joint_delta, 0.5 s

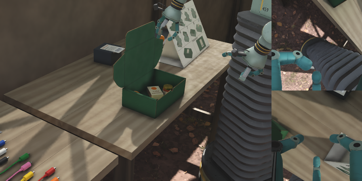R joints 92 61 -100 126 -146 99 3, 468 -322 976, 32 -15 -93, -80 -57 -18, 66, tips 0 -41 146, 35 21 147, -36 20 146. L joints 86 58 -100 131 -116 67 -25, 385 160 952, 7 -40 -91, 16 -90 41, 84, tips 0 112 126, 16 -9 108, -16 -10 108. Torso joints 411. Base. Camera 1333 1066 1539, -41 -78 -48, -89 44 5

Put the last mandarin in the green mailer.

R497579544330588487478501t500499500i500500500m500500500 L500500500500500500500501t500501501i500500500m500500500 B500500500
